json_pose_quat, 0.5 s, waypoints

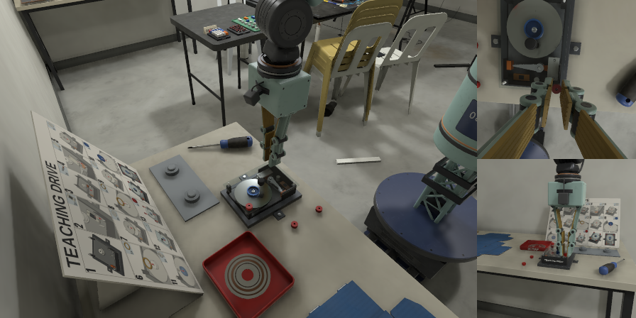R 812 -226 856, 1 0 -100, -5 -100 0, 15. Base. Camera 1180 197 1360, -39 -62 -68, -84 55 -3
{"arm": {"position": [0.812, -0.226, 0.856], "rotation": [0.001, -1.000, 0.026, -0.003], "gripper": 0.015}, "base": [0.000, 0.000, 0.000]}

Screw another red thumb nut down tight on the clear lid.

{"arm": {"position": [0.812, -0.227, 0.855], "rotation": [0.000, -1.000, 0.028, -0.003], "gripper": 0.030}}
